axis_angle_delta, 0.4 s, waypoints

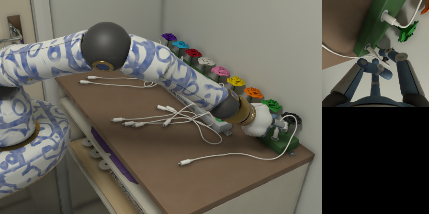R 705 -318 919, 82 0 -58, 58 0 82, 26, tips 0 28 102, 15 9 146, -15 9 147. Base. Camera -67 -922 1585, 45 70 -55, 85 -52 4

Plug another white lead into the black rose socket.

position: -0.2 0.0 0.0; rotation: -0.05 -0.80 0.60 0.7; gripper: 2.6; thumb: 0.0 0.0 0.0; index: 0.0 0.0 0.0; middle: 0.0 0.0 0.0
base: 0.0 0.0 0.0
